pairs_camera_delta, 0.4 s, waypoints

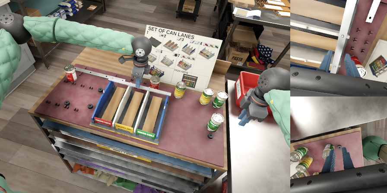R 380 92 704, -7 66 75, -27 71 -65, 20. L -30 -70 903, -7 65 75, 27 -72 65, 34. Camera 756, 7 -66 -75

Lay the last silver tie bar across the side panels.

R: position x=-1 y=+0 z=-1 | L: position x=-73 y=-53 z=+12 rotation rx=+2.3 ry=+0.8 rz=-0.5 grip=-7
